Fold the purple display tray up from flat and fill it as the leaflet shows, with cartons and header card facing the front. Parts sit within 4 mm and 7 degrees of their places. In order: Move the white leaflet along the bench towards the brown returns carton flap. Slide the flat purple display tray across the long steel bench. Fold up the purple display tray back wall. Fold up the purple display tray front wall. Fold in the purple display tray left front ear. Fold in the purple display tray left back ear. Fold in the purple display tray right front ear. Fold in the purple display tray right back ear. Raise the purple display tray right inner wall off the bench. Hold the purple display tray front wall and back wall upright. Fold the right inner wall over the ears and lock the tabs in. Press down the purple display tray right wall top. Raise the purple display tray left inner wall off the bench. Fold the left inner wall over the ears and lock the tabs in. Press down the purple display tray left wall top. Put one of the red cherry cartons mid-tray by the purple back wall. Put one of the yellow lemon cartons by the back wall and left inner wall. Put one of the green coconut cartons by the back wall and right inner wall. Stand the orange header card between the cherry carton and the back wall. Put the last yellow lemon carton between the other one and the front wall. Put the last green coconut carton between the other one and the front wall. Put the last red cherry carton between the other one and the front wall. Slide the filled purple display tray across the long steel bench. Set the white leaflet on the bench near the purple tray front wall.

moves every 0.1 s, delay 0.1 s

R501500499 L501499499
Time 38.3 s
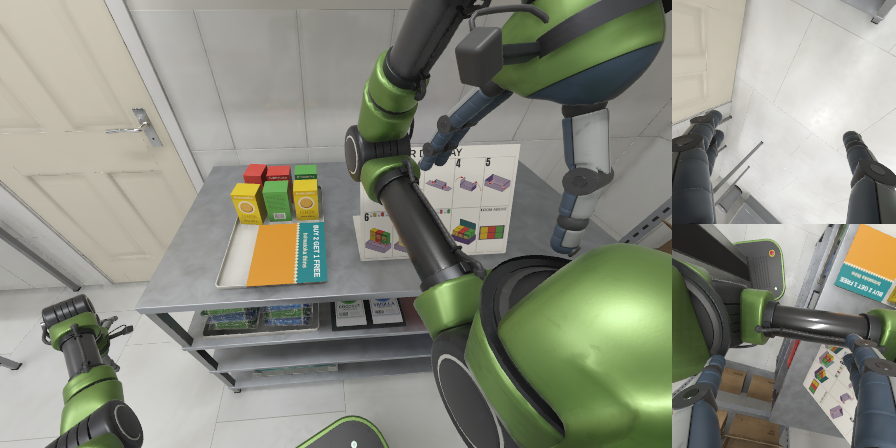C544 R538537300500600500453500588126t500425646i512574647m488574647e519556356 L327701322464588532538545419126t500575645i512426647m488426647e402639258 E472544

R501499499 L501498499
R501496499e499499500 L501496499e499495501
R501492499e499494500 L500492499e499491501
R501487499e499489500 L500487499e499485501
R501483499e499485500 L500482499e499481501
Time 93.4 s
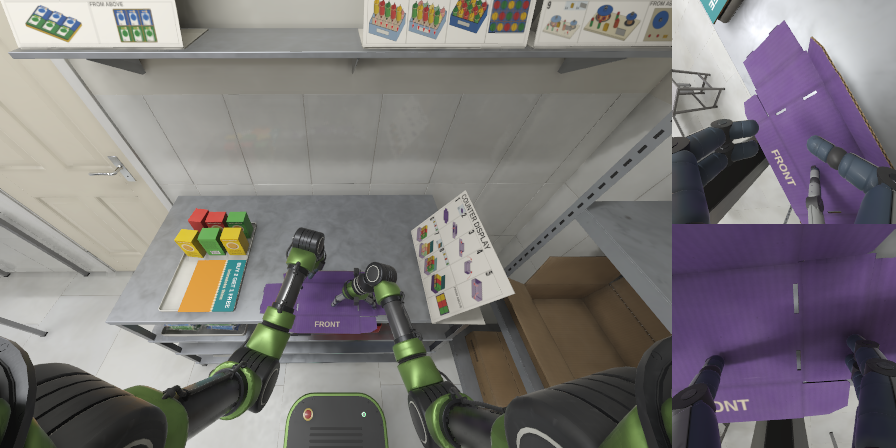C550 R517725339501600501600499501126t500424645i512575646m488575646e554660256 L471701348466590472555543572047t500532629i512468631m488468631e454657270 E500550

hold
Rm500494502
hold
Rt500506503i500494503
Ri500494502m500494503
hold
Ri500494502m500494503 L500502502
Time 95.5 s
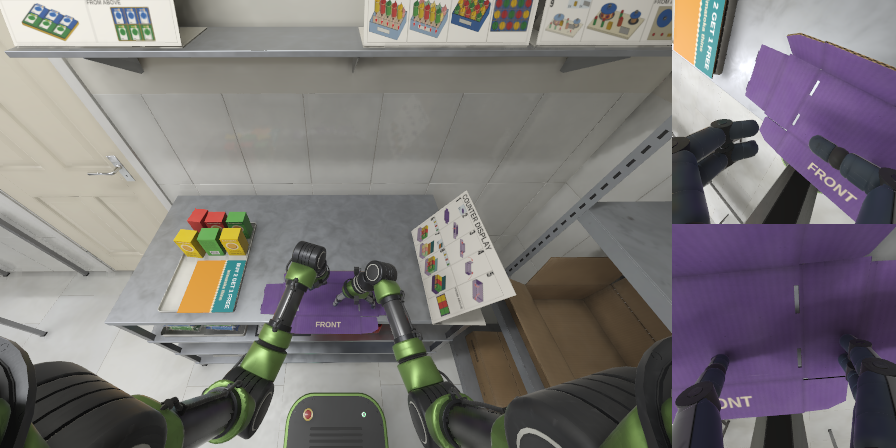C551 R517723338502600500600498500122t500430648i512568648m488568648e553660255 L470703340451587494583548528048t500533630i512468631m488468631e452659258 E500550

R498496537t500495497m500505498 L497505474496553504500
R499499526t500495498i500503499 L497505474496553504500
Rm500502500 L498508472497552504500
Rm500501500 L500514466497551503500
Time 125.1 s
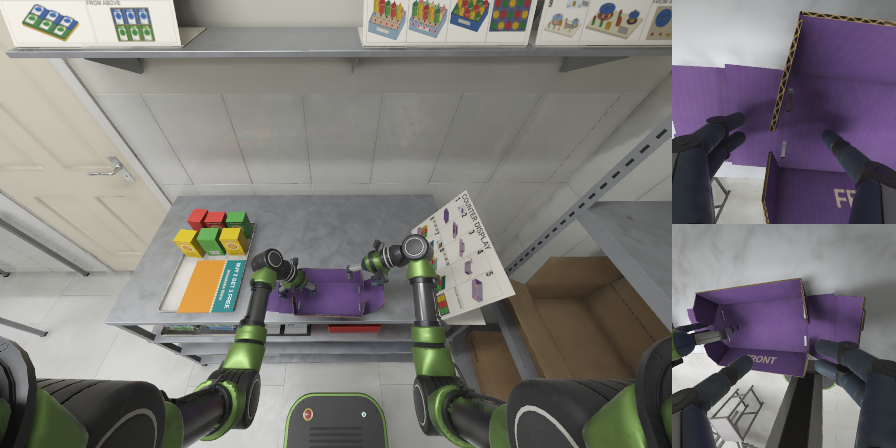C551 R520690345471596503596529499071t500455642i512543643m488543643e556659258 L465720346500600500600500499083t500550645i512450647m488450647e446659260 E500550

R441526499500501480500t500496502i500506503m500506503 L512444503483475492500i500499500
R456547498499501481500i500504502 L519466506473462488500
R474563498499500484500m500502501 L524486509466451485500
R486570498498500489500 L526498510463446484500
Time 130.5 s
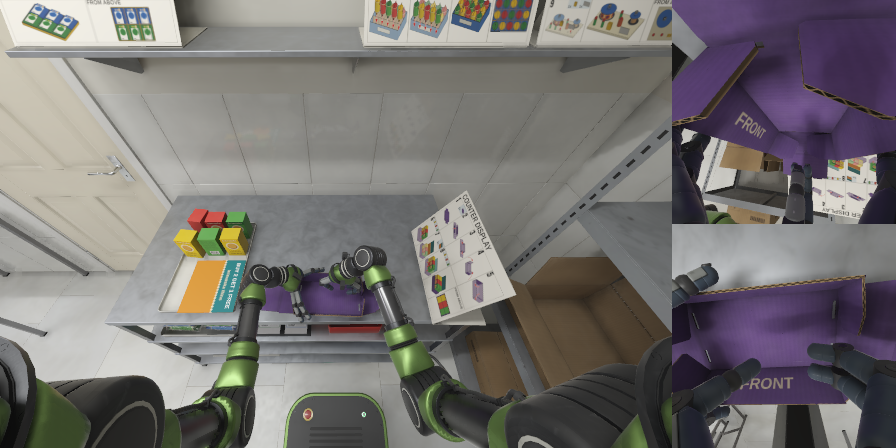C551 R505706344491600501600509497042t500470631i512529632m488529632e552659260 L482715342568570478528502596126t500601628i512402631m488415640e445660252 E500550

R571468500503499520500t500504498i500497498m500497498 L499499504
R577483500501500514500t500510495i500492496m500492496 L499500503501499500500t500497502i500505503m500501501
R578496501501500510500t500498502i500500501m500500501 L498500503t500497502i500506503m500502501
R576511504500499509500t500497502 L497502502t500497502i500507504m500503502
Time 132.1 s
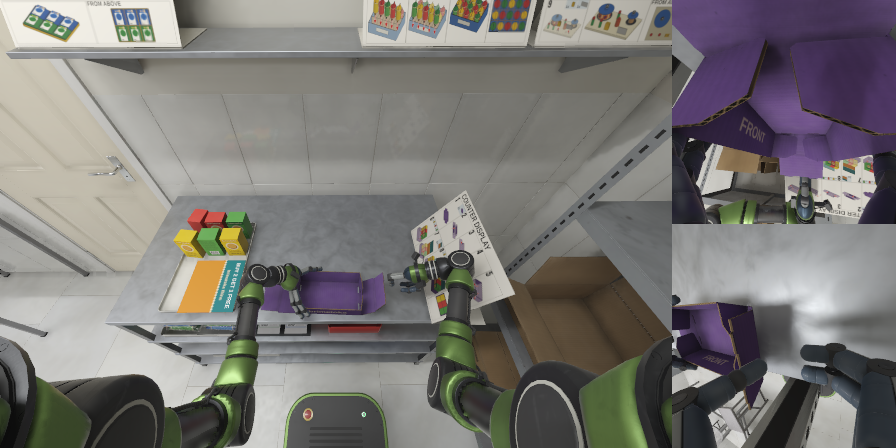C550 R554708347453588504588547499032t500475629i512524631m488524631e564658265 L480716345568571481527500596126t500598630i512409635m488418641e444660254 E500550

Lt500497502i500503502
hold
R498499500
hold
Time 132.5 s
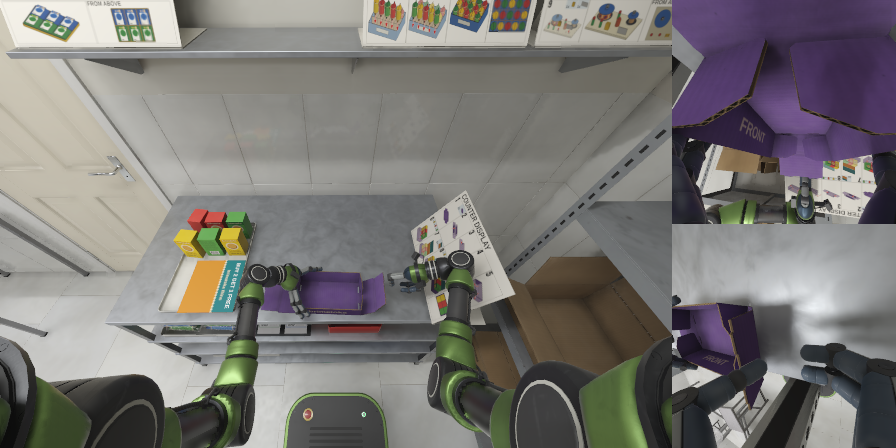C550 R554708347453588504588547499032t500475629i512524631m488524631e564658265 L480716345568571481527500596126t500597631i512409635m488418641e444660254 E500550

hold
hold
L498502497
L498501496
L498500494
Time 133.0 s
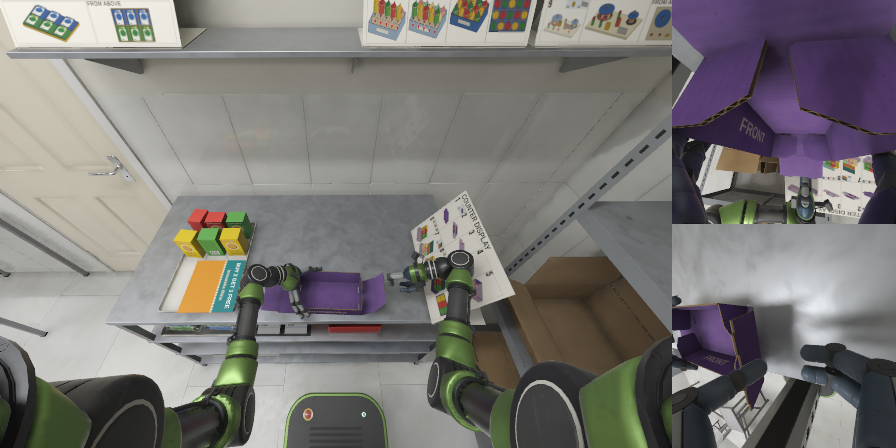C550 R554708348453588504588547499032t500475629i512524631m488524631e564658265 L480716345568571481527500596126t500597631i512409635m488418641e444660254 E500550

L499500494
hold
Lt500497502i500502502m500500501
hold
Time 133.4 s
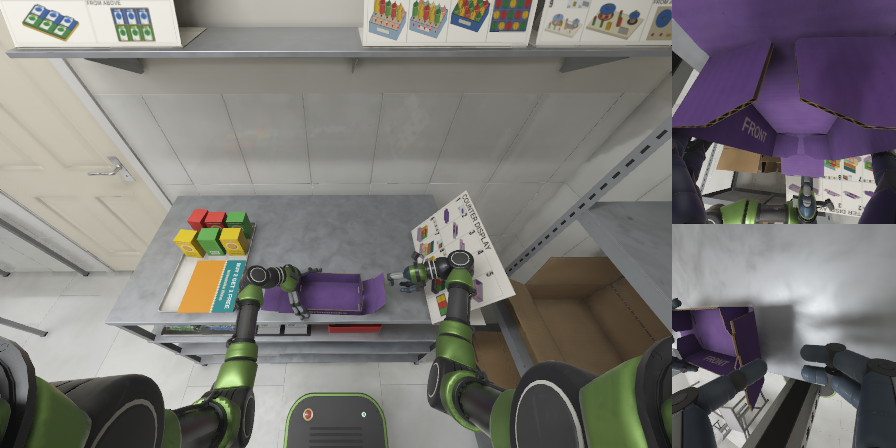C551 R554708347453588504588547499032t500475629i512524631m488524631e564658265 L480716343569570481527500596126t500596631i512411636m488418641e445660252 E500550

Li500502502m500501501
Lt500496503i500504502m500502501
Li500504503m500502501
Lt500496503
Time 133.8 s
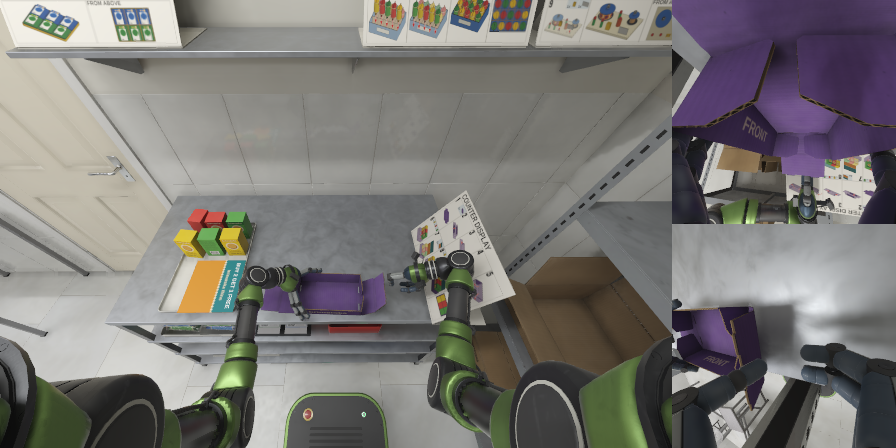C551 R554708347453588504588547499032t500475629i512524631m488524631e564658265 L480716343569570481527500596126t500595632i512411637m488418642e445660252 E500550

Li500503502
R490507499500500501500
R473521499500500503500
R456524499500500505500
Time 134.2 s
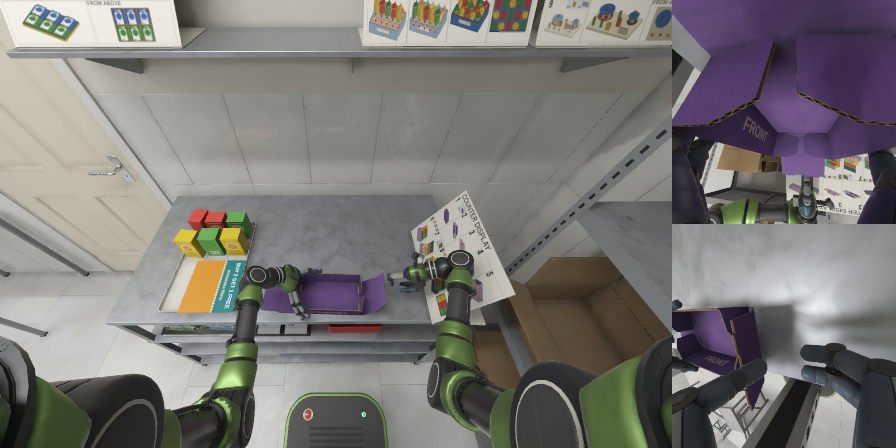C551 R554708348453588504588547499032t500475629i512524631m488524631e564658265 L479716343569570481527500596126t500594633i512412638m488420642e445660252 E500550

R446514500501501507500
R443502501501501508500
R445498501501500509500
R452501500501500508500
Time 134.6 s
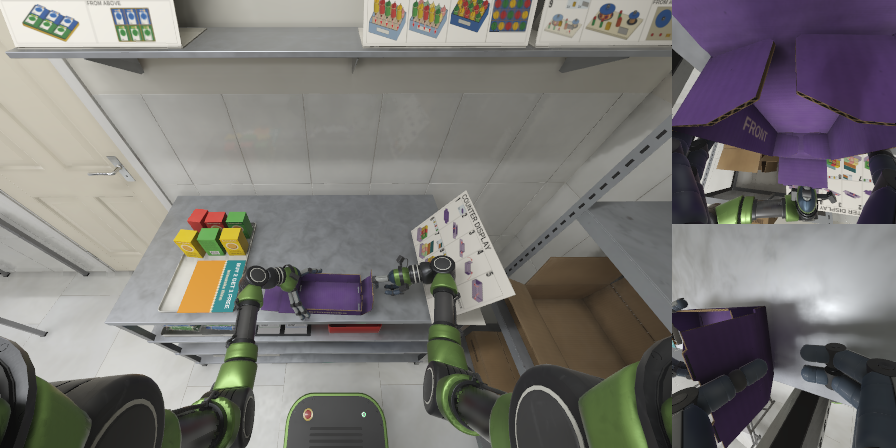C551 R539713348447585504585553499032t500475629i512524631m488524631e561658263 L479716343569570481527500596126t500594633i512412638m488420642e445660252 E500550

R459505500
R466507500 Lt500496502i500503502m500501501
R471507499500500500500 L500501498
R477508498t500496503
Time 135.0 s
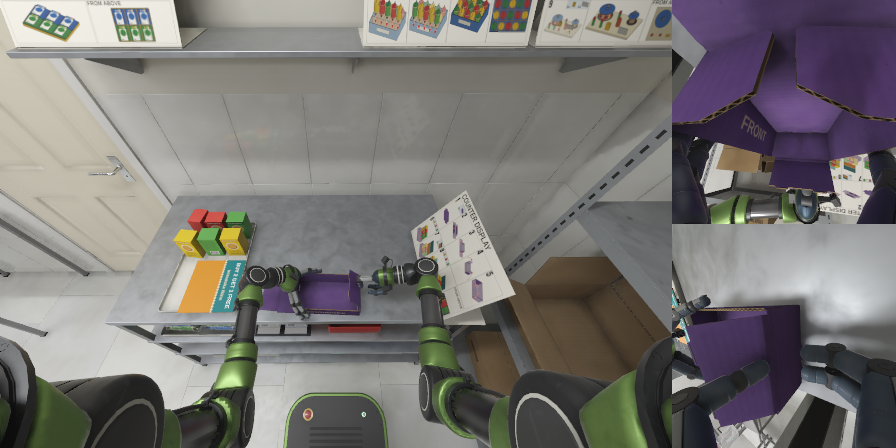C550 R525713348442581505581558500029t500478627i512524631m488524631e559659262 L479716343569570481526500596126t500594633i512412638m488420642e445660252 E500550

R484507498500500498500t500495504 Lt500496503i500504503m500502501
Rt500494505
Rt500494505
hold
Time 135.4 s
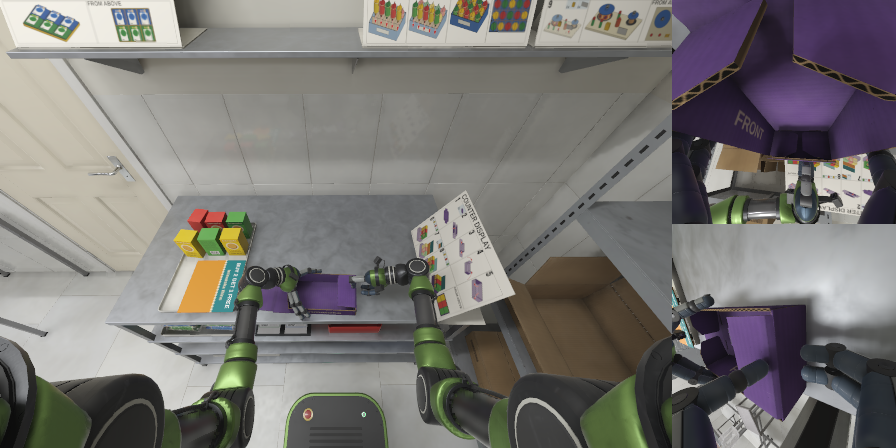C550 R519715348442581505582558500032t500475629i512524631m488524631e558659262 L479716343569570482526500597126t500592634i512412638m488421644e445660252 E500550

hold
R499504499499500492500
R498506499499501484500t500501500 Lt500499500i500501500
R497509499499501477500 Lt500501499i500499499m500499499
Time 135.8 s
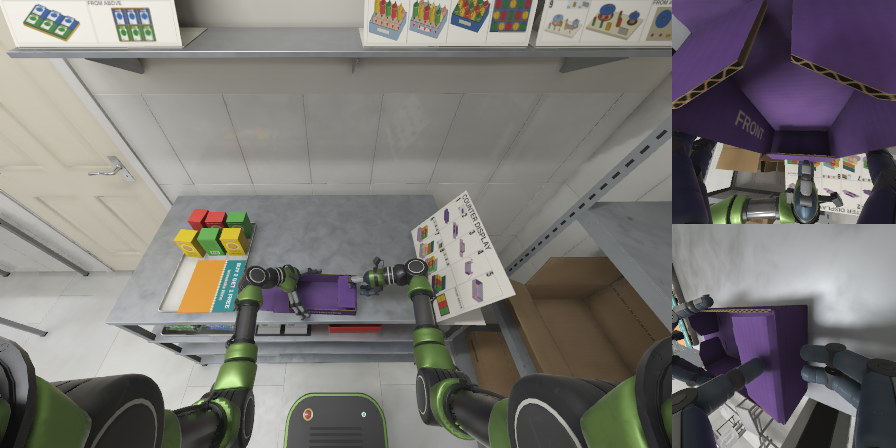C550 R519715348443582505582557500035t500472631i512524631m488524631e558659262 L479716343569570482526500597126t500592634i512412638m488422644e445660252 E500550

R498510499499501474500t500502499 Li500498499
R499511499499501473500
R500512500499501473500
R500513500500501473500t500501500 Lm500499500
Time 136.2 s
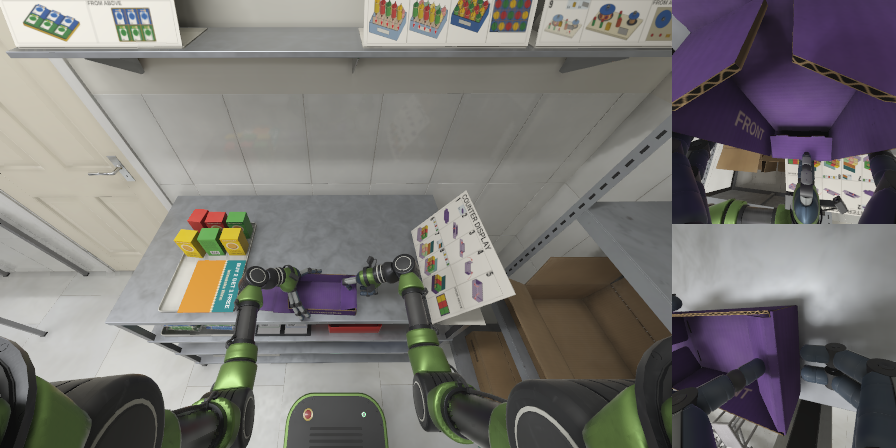C550 R518718348466594504594534498033t500474630i512524631m488524631e556659260 L479716343569570481526500597126t500594633i512410637m488421643e445660252 E500550

R501513500500501473500 Li500502501
R502513500500501475500t500502499
R502513500500501478500
R502510499500501485500t500503499 Lt500500501
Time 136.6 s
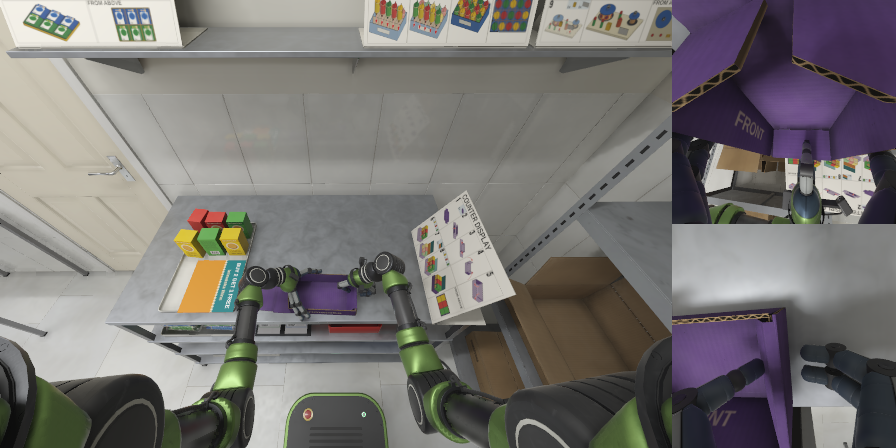C550 R519722348494600504600506497033t500474630i512524631m488524631e554659261 L480716343569570481526500597126t500594633i512410637m488420643e445660252 E500550

hold
hold
hold
Lt500499500i500504502
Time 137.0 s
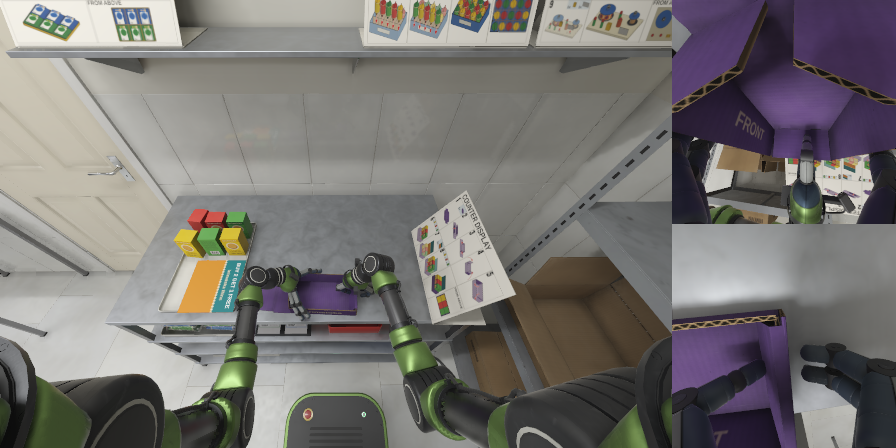C550 R519724348507600504600494497032t500475629i512524631m488524631e552659262 L480716343569570481526500596126t500595633i512411637m488420643e445660252 E500550

Lt500497502i500506503m500503502
R502502499500500499500t500500501i500495500m500495500 Li500505503
R503504499500500498500t500499501 Lt500496502m500504501
R505506499499500497500i500495500m500495500 Lt500496502m500503501
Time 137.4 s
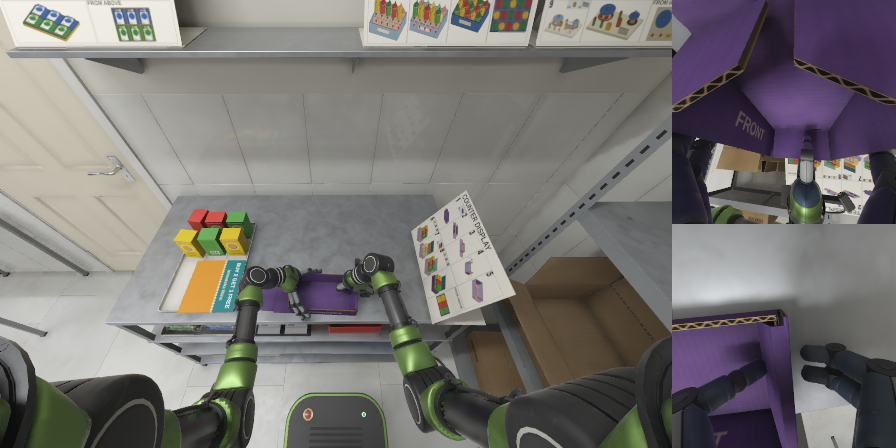C551 R519725348507600504600493497031t500475629i512523631m488523631e552659262 L480716343569570481526500596126t500594633i512413638m488422644e445660252 E500550

R506506499499500497500i500495500m500495500
R507505499i500495500m500495500 Lt500498501i500502501m500499500
R507505499500500498500t500501500i500495500m500495500 Lt500499501i500501501
R507504499500500500500t500500501i500495500m500495500 Lt500500501m500498500
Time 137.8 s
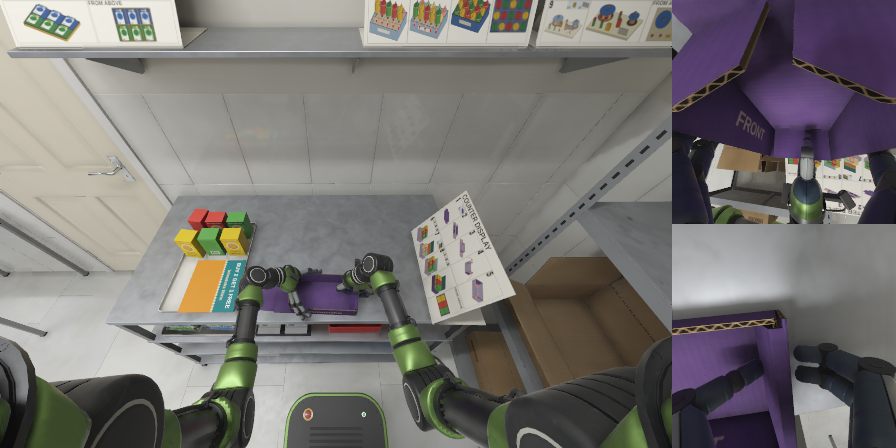C550 R520725348509600503600491497027t500473629i512517631m488517631e552659262 L480716343569570481526500596126t500593633i512413639m488424645e445660252 E500550

R506503499500500502500t500500501i500495500m500495500 Lm500498499
R506502498500500504500t500500501i500495500m500495500 Li500501500
R505502498500500505500i500495500m500495500 Lt500499500
R504501498500500506500t500501500i500495500m500495500 Lt500498501
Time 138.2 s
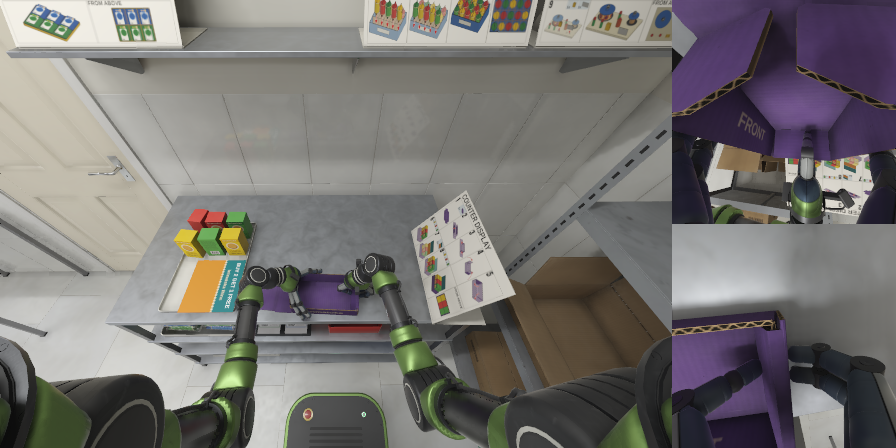C550 R521726348508600503600492497023t500471630i512511631m488511631e552659262 L480716343569570481526500596126t500595633i512413639m488422644e445660252 E500550

R504501499500500506500t500501500i500495500m500495500 Lt500495503i500501501m500502501
R503501499500500505500t500504499i500499499m500499499 Lt500496503
Rt500510496i500497497m500497497 Lt500497502i500500501m500501501
Rt500517492i500493494m500493494 Lt500499501m500499500
